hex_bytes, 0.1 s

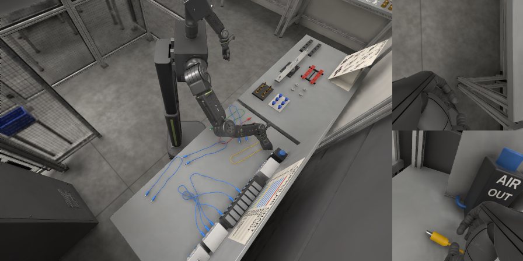R 526 1139 482, 31 93 17, 47 0 -88, 7, tips 15 25 90, 15 53 91, 6 37 62, -8 34 55, -18 33 50. L 296 1024 1199, 13 36 -92, -28 -88 -38, 10, tips 15 -23 90, 14 -56 92, 5 -37 62, -8 -34 55, -18 -33 50. Base. Camera 1160, 2 89 46, 100 -2 0

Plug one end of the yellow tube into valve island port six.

7EE7FE849800800800F528018317ED8037D07EE8007FF7F28017FE7F280B8007F2800800800800800800DE6800800800800800800800800800800800800800800800800800800
